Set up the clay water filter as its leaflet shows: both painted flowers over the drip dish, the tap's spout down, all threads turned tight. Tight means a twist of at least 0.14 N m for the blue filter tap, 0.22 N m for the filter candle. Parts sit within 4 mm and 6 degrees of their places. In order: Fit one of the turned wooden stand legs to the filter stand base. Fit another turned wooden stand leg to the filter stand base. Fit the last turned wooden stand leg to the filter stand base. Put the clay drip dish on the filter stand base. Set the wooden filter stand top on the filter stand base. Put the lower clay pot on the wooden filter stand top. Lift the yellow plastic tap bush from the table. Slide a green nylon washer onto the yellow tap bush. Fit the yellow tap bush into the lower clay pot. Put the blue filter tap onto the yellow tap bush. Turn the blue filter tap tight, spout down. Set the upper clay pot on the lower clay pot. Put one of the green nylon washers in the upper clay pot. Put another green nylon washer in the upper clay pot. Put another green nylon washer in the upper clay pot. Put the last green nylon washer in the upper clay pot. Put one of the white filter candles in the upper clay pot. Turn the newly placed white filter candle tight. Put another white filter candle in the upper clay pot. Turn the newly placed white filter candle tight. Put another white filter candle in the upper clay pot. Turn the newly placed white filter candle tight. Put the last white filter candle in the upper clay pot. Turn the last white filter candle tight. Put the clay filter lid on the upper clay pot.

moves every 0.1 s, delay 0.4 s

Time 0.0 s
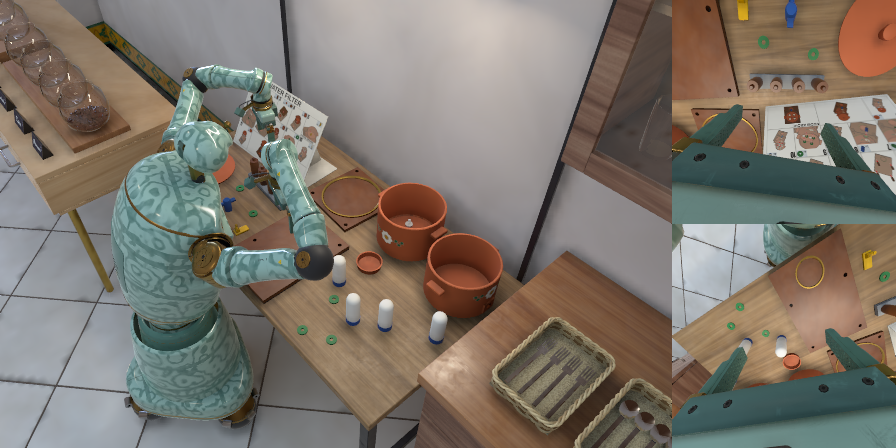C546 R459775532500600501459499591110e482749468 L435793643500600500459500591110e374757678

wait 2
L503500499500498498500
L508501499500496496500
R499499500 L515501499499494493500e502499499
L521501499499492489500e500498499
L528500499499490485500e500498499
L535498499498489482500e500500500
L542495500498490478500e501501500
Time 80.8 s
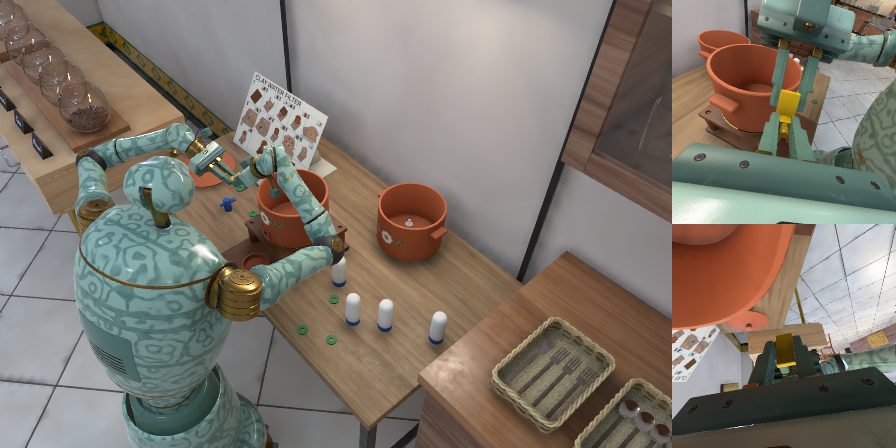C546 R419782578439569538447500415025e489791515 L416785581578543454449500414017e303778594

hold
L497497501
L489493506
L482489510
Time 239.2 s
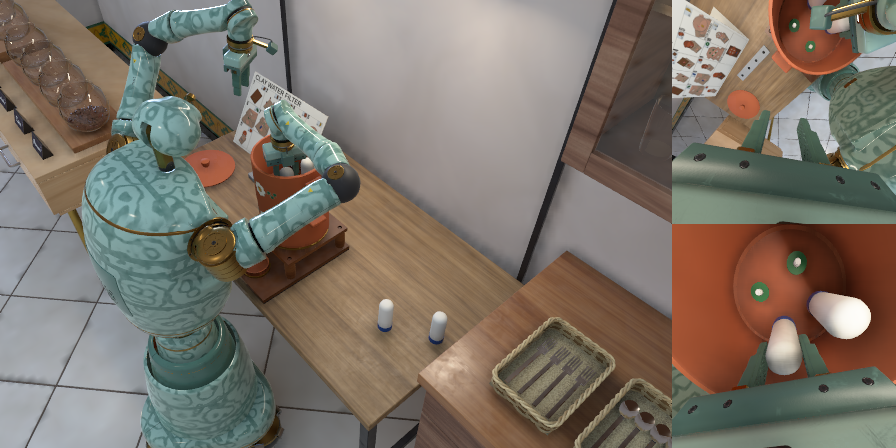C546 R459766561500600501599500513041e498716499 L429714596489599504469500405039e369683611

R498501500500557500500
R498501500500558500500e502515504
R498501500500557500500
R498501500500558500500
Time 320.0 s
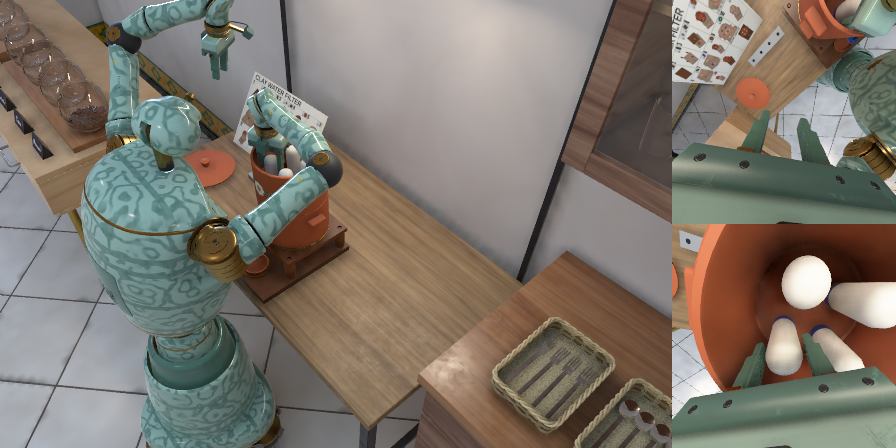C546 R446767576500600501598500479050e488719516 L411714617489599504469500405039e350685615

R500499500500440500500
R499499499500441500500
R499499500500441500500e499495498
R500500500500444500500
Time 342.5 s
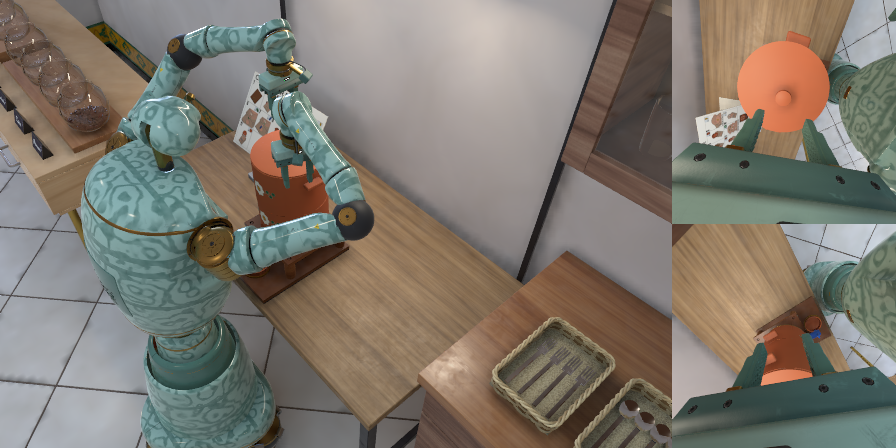C546 R471736524500600501407500464050e504713467 L461719574501600500424501435054e395685597

hold
hold
hold
hold
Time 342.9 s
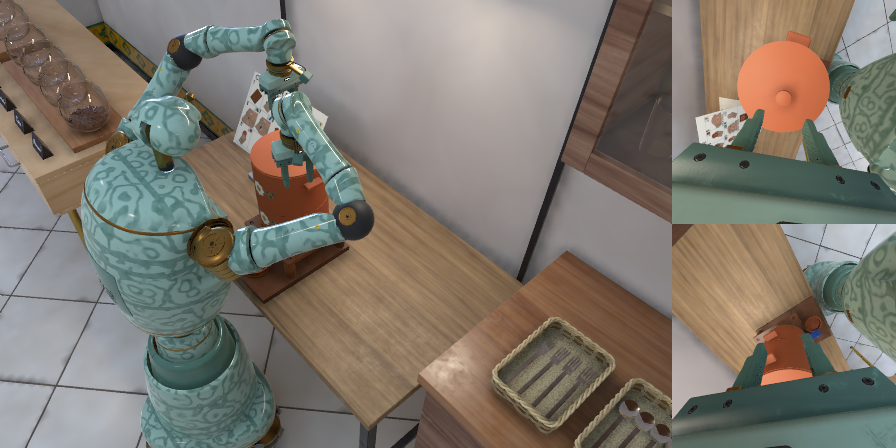C546 R471736524500600501407500464050e504713467 L461719574501600500424501435054e395685597

hold
hold
hold
hold
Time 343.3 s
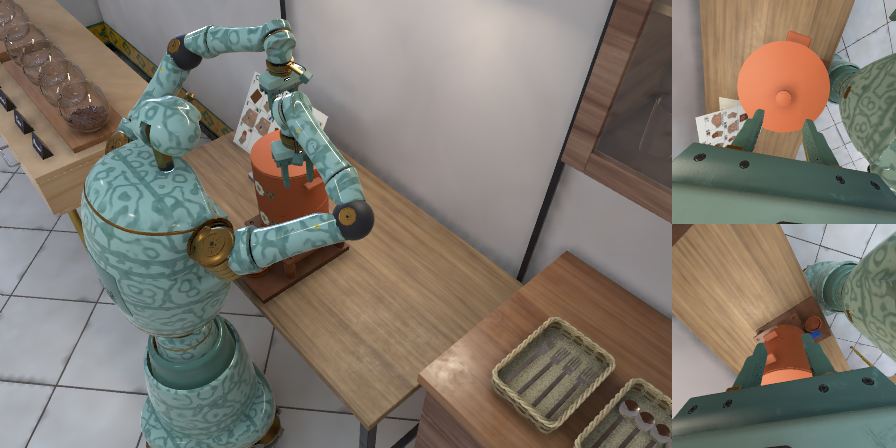C546 R471736524500600501407500464050e504713467 L461719574501600500424501435054e395685597

done
